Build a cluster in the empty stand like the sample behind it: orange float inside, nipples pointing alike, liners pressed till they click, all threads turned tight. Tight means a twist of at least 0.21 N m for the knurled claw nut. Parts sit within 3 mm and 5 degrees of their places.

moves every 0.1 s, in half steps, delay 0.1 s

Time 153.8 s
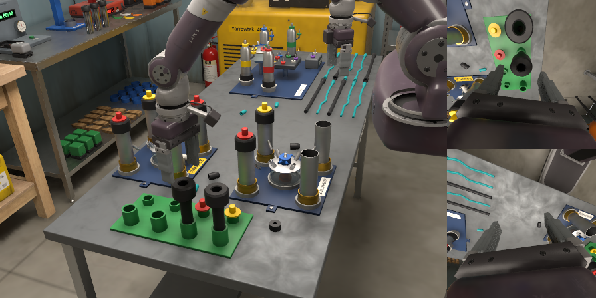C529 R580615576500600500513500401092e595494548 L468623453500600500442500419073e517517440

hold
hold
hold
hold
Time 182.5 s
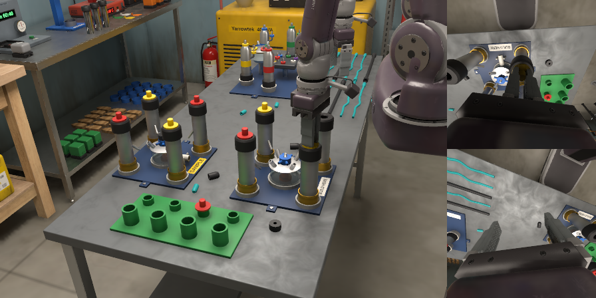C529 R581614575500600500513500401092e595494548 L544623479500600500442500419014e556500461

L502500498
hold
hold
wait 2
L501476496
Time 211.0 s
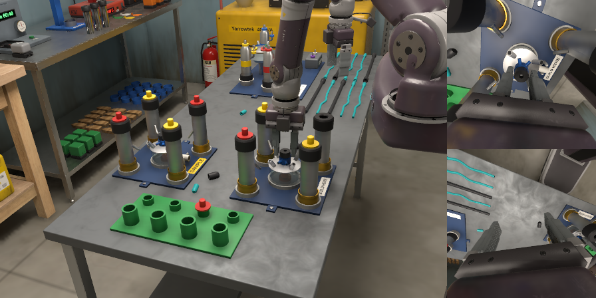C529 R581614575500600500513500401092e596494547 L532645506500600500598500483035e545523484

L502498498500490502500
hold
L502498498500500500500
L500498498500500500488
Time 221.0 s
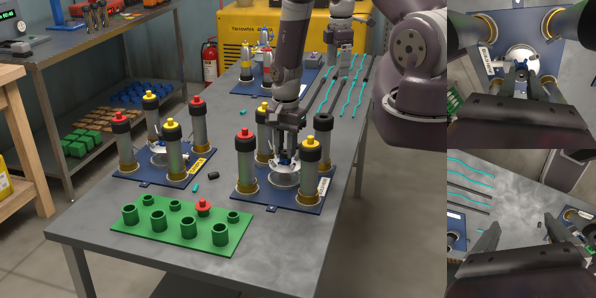C529 R581614575500600500513500401092e596494547 L532646506500600500423500564027e545523484

L502498498500532500500
L502500498500532502500
L502498498500532500500
L500498498500532500500
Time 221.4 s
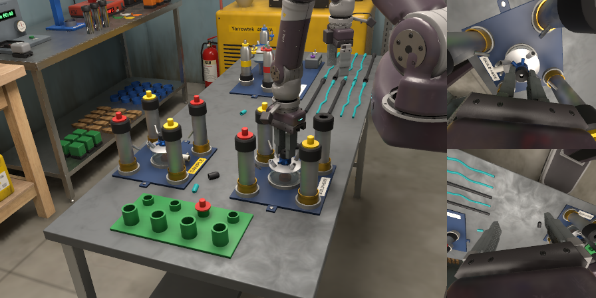C529 R581614575500600500513500401092e596494547 L532646506500600500440500580027e545523485

L500498498500532500500
L500498498500532500500
L502498498500532500500
L501498496500532500490
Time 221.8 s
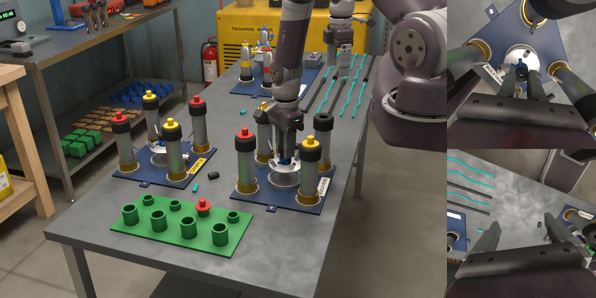C529 R581614575500600500513500401092e596494547 L532646506500600500461500592026e545523485

L501500496500524500500
L501500496500516500500
L501500496500512500500
L502498498500496500500
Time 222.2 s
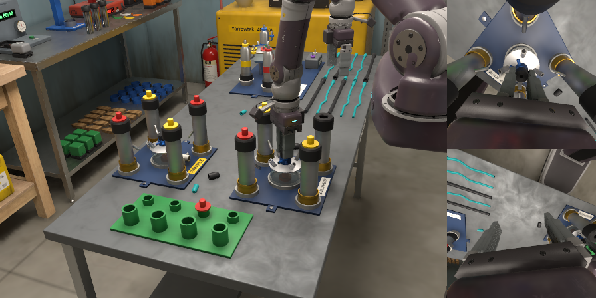C529 R581614575500600500513500401092e596494547 L532646506500600500473500596026e545523484

hold
hold
hold
hold
L500498498500500500514
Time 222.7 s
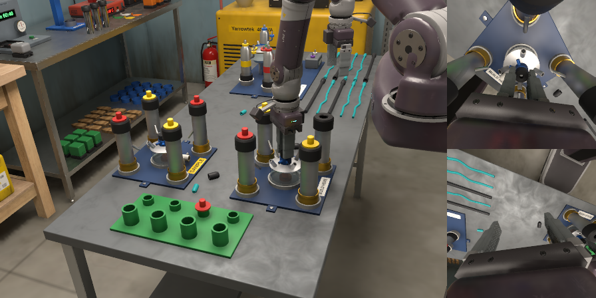C529 R581614575500600500513500401092e596494547 L532646506500600500470500595026e545523485

hold
hold
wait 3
L499474496
L494446493500498500500
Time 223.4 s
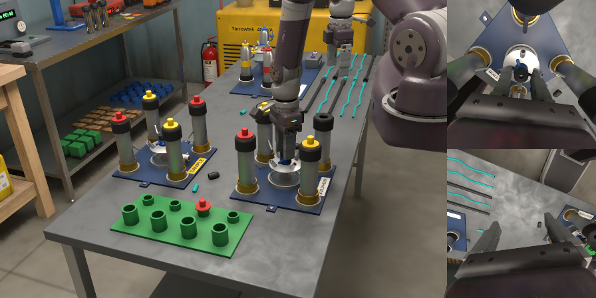C529 R581614575500600500513500401092e596494547 L532645506500600499470501595040e545522484

L480424484500488500500
L463414474502476500500
L449412464502466500500
L441416458500462500500
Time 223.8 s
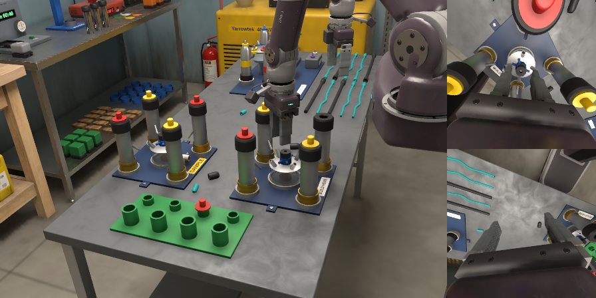C529 R581614575500600500513500401092e596494547 L526629502500600501459499591040e544507474

L435430457498460500500
L434448455498460498500
L435470457498460498500
L437488459500460500497
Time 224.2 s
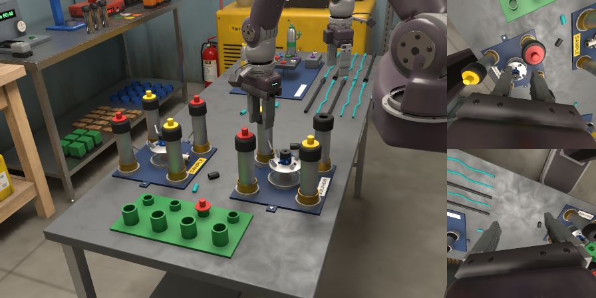C529 R581614575500600500513500401092e596494547 L513616494501600501434500575040e539501465

L437506457500460500500
L437520457498462502500
L437542457498462502500
L437562457500460502500
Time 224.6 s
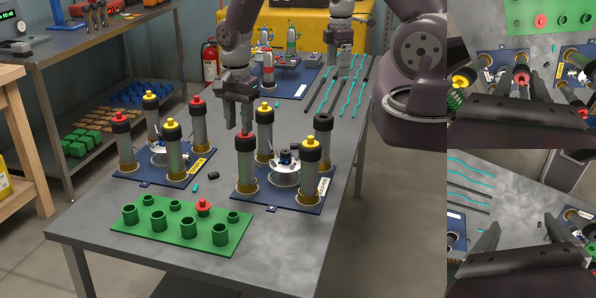C529 R581614575500600500513500401092e596494547 L499618485500600500415500553037e530506460

L437574457500460500500
L437578459500460500500
L437578459500460502500
L442574460498464502500
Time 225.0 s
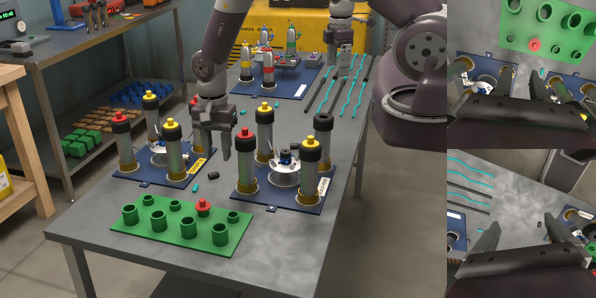C529 R581614575500600500513500401092e596494547 L485634477502600501404501526037e517521457

L458564470498474502500
L478552483500484502500
L490528492
hold
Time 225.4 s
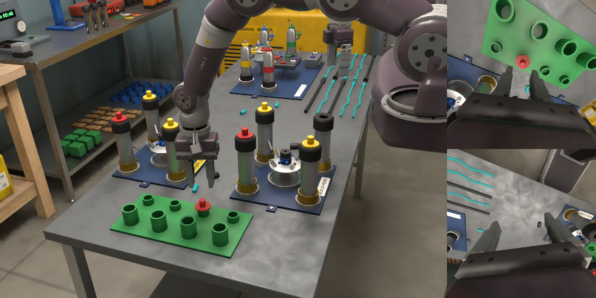C529 R581614575500600500513500401092e596494547 L477647471501600500400501509037e512532455

hold
L502500498500500502500
L502500498
hold
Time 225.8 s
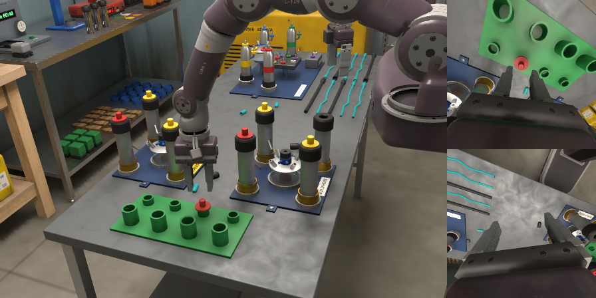C529 R581614575500600500513500401092e596494547 L477647471500600500400500509037e512532455

L502502500500498500500
L502520500500492500500
L504538499500486500500
L504542499500488500500
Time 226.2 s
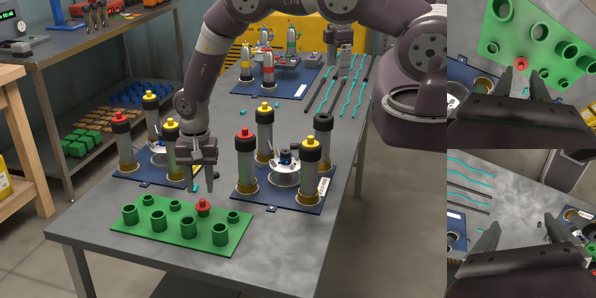C529 R581614575500600500513500401092e596494547 L477650472500600500400500505037e512536456

L502538498500494500500
L502532498
L502526498500498502471
L502516500
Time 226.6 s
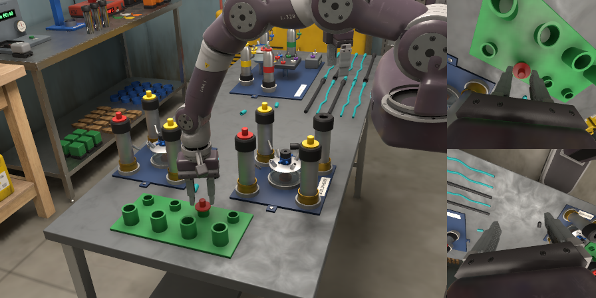C529 R581614575500600500513500401092e596494547 L477658472501600500400501501037e511542456

hold
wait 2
L500500498
hold
hold
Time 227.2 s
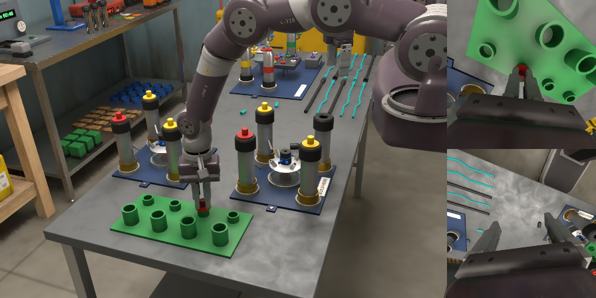C529 R581614575500600500513500401092e596494547 L477660472500600500400500500014e511543456

hold
L502476498
L502450500
L507420503
L515402505
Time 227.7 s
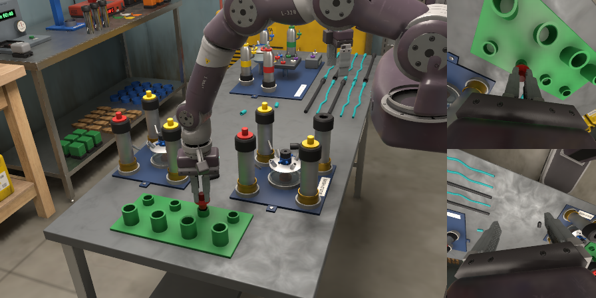C529 R581614575500600500513500401092e596494547 L478650472499600500400499500014e512534456

L532398513
L544404521
L551408527
L556408528
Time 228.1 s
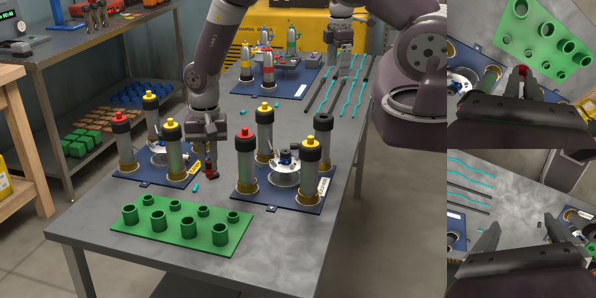C529 R581614575500600500513500401092e596494547 L486630476499600500400499500014e521515457

L560410529
L562414531
L570426535
L579444541
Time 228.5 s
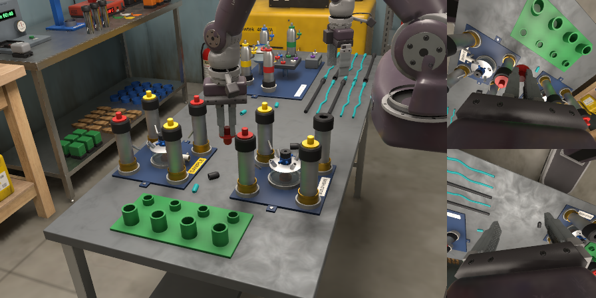C529 R581614575500600500513500401092e596494547 L499612484499600500400499500014e534500458

L589470548
L595488550
L598496552
L600498551
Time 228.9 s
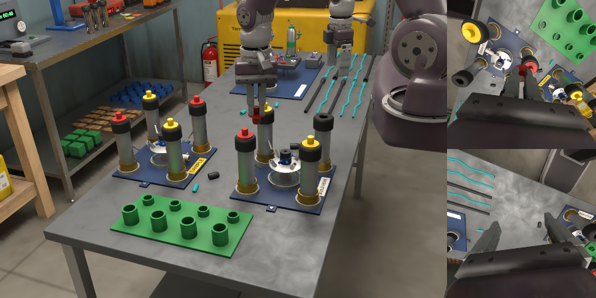C529 R581614575500600500513500401092e596494547 L518608494499600500400499500014e546495463

L600498551
L600498551
L597498550
L597498550
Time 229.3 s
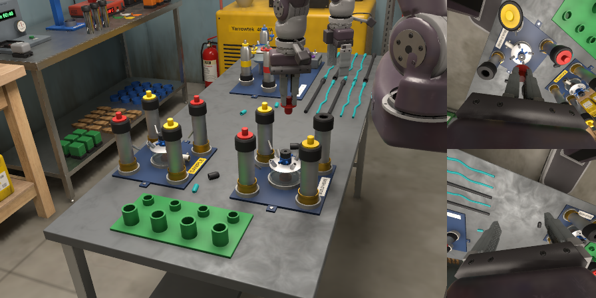C529 R581614575500600500513500401092e596494547 L539608506499600500400499500014e558494470

L597498550
L593500547
L570510535
L542518521
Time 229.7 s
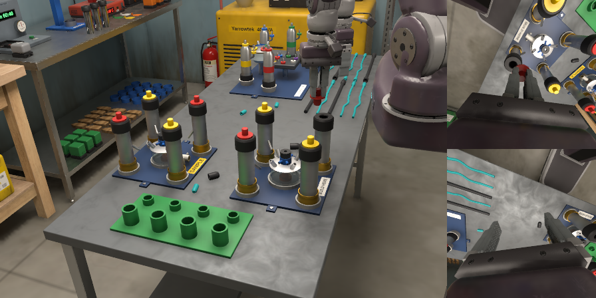C529 R581614575500600500513500401092e596494547 L557608515499600500400499500014e568496475

L518514508
L506506501
hold
hold
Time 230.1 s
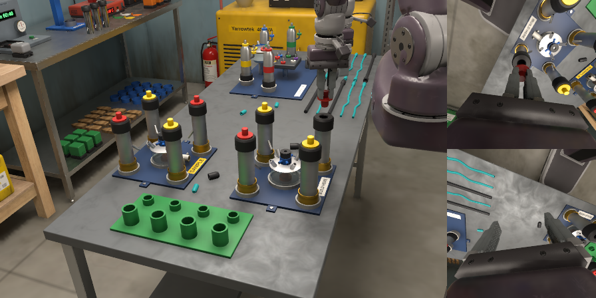C529 R581614575500600500513500401092e596494547 L559611517500600500400500500014e568497477

L502502498
L502516498
L500532498
L500538498
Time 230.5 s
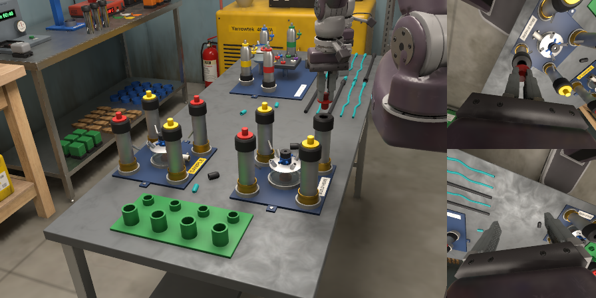C529 R581614575500600500513500401092e596494547 L559614517500600500400500500014e568500479

L500534498
L502530498
L502528498
L501522496
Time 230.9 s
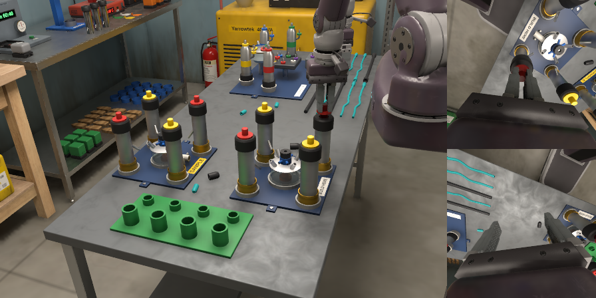C529 R581614575500600500513500401092e596494547 L559621517500600500400500500014e567504482

L501516496
L499516496
L499522496
L499522496
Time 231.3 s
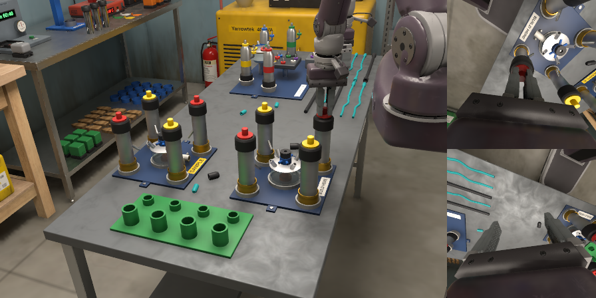C529 R581614575500600500513500401092e596494547 L559623517500600500400500500014e567506483

L501518496
L501522496
L501524496
hold
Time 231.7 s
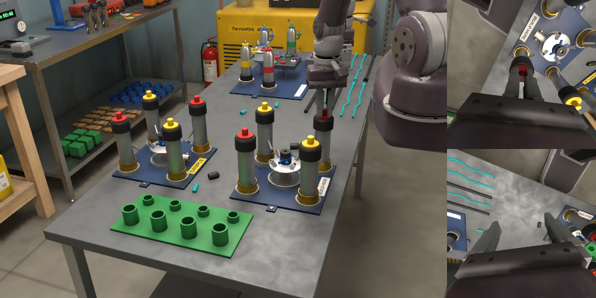C529 R581614575500600500513500401092e596494548 L559623517500600500400500500014e567506484

hold
L501514496
L501502496500500500516
L499500496
L499498496
hold
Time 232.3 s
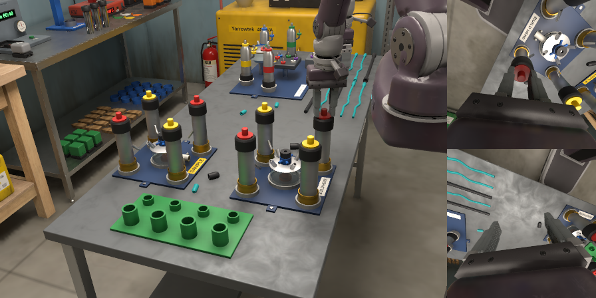C529 R581614576500600500513500401092e596494547 L559623517500600500400500501031e567506483

hold
hold
hold
L496484480500500500504
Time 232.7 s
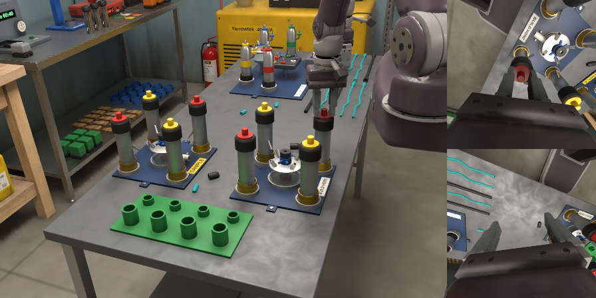C529 R581614575500600500513500401092e596494547 L559623517500600500400500500030e567506483

L486472458500500500512
L474470432
L467476411500500500509
L463478402
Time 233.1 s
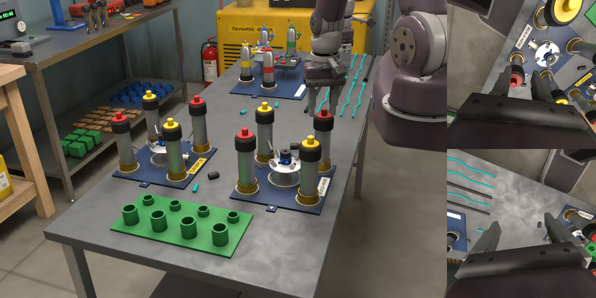C529 R581614575500600500513500401092e596494547 L554618504500600500400500501051e564498474

L463478400500500500508
L463478400
L463478400498500500508
L463478400
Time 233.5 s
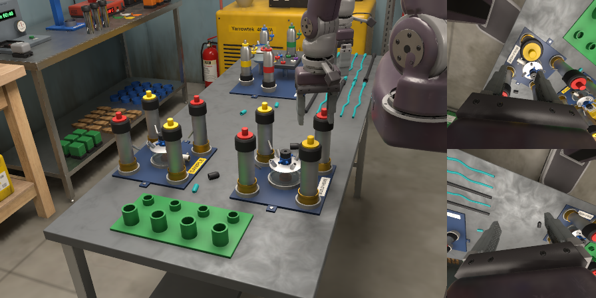C529 R581614575500600500513500401092e596494547 L546613483501600501400501501067e558491461

L463480400498500500508
L460478396
L460478398498500502508
L462480398
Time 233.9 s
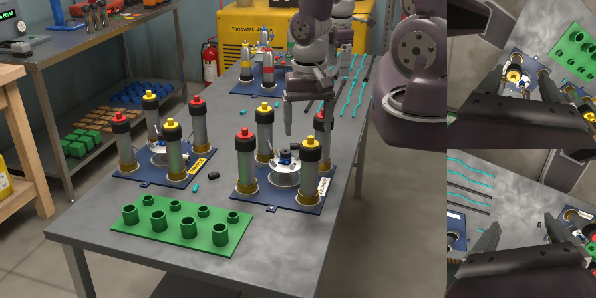C529 R581614575500600500513500401092e596494547 L538609462501600502400501501083e554485447

L462480398496500501508
L462478398
L464480404496500501503
L473496428
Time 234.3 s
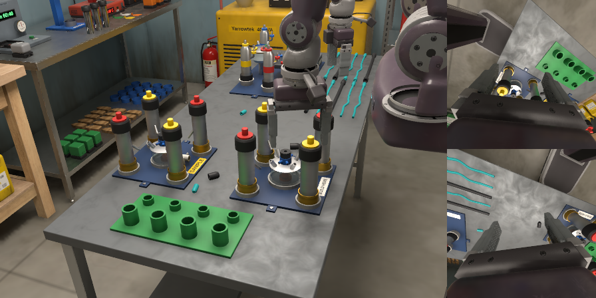C529 R581614575500600500513500401092e596494547 L530604442501600501400501501094e553482433

L484512456
L493510477
hold
L500500498
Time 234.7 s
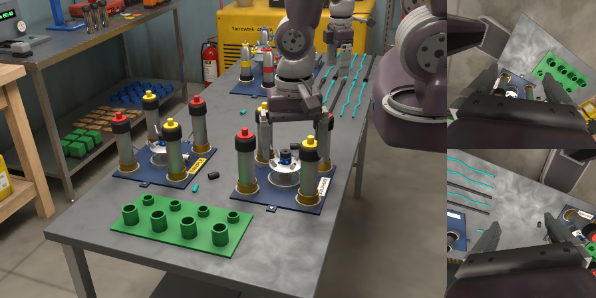C529 R581614575500600500513500401092e596494547 L528606436500600500400500501094e550483431

hold
hold
hold
hold
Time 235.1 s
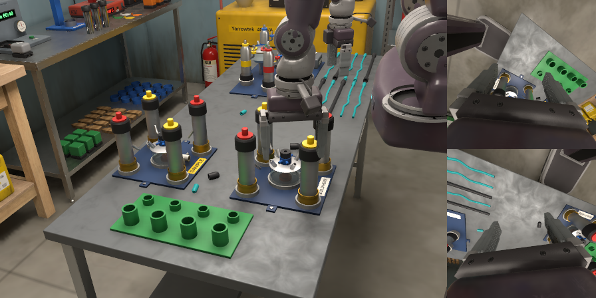C529 R581614575500600500513500401092e596494547 L528606436500600500400500501094e550483431

hold
hold
hold
hold
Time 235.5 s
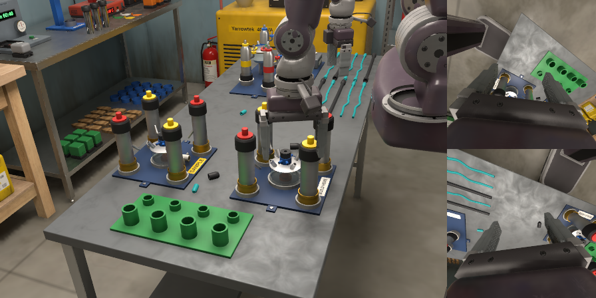C529 R581614575500600500513500401092e596494547 L528606436500600500400500501094e550483431

hold
hold
hold
hold
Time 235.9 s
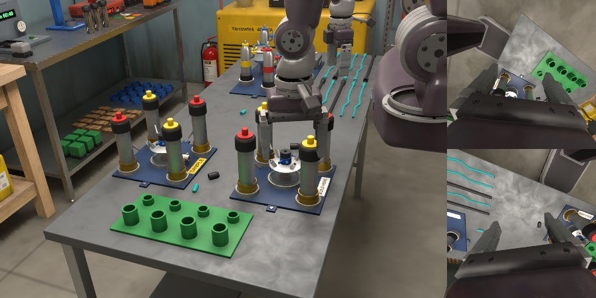C529 R581614575500600500513500401092e596494547 L528606436500600500400500501094e550483431

done
